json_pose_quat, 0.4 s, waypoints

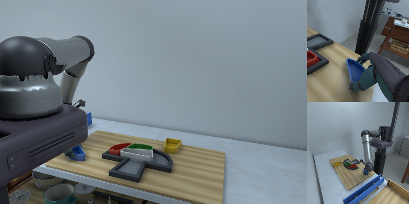R 406 220 41, 11 -43 -90, -94 -33 5, 71, tips 15 2 125, 23 90 126, 7 86 125, -10 40 64, -21 39 57. Base. Camera -260 -448 501, 88 40 -25, 42 -91 3
{"arm": {"position": [0.406, 0.220, 0.041], "rotation": [0.148, 0.799, -0.558, 0.171], "gripper": 0.071, "thumb": [0.015, 0.002, 0.125], "index": [0.023, 0.090, 0.126], "middle": [0.007, 0.086, 0.125], "ring": [-0.010, 0.040, 0.064], "little": [-0.021, 0.039, 0.057]}, "base": [0.000, 0.000, 0.000]}

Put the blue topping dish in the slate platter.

{"arm": {"position": [0.407, 0.218, 0.067], "gripper": 0.056, "thumb": [0.015, 0.012, 0.125], "index": [0.023, 0.086, 0.126], "middle": [0.007, 0.079, 0.124], "ring": [-0.010, 0.040, 0.060], "little": [-0.020, 0.039, 0.055]}}
